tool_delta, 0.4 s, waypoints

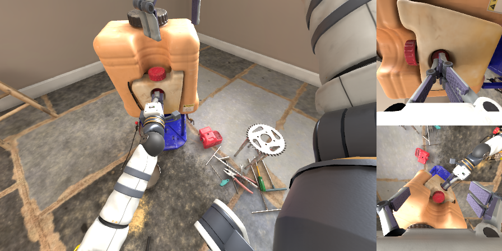R -29 105 355, 0 100 0, -70 0 -71, 120. L -124 335 394, -10 9 99, 5 99 -9, 0. Camera 747, 0 81 59, 100 0 0

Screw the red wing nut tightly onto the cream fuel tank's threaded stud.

R500500500 L505501502500500599500
